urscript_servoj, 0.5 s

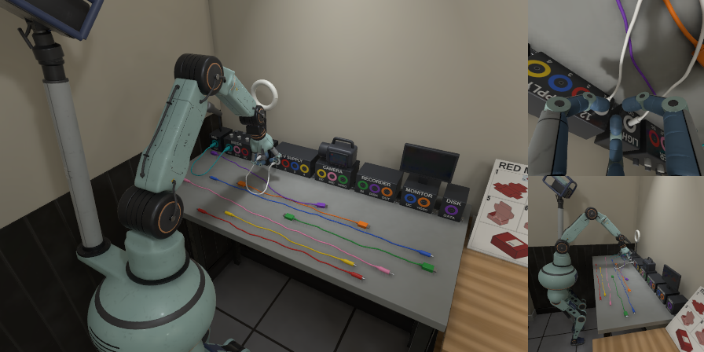R joints -5 31 97 -7 24 -85, 591 41 74, 35 -1 -94, -10 99 -5, 21, tips 0 -18 132, 16 9 132, -16 9 133. Torso joints 269. Base. Camera -436 -607 786, 70 46 -54, 52 -85 -4
servoj([-0.0845, 0.5354, 1.6917, -0.1259, 0.4198, -1.4895])
rq_move(218)
set_thumb([0.000, -0.018, 0.132])
set_index([0.016, 0.009, 0.132])
set_middle([-0.016, 0.009, 0.133])
set_torso([0.269])
set_base([0.000, 0.000, 0.0000])

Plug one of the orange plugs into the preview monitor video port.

servoj([-0.0887, 0.4527, 1.7614, -0.1258, 0.4358, -1.4865])
set_thumb([0.000, -0.019, 0.132])
set_index([0.017, 0.009, 0.132])
set_base([0.000, 0.000, 0.0001])
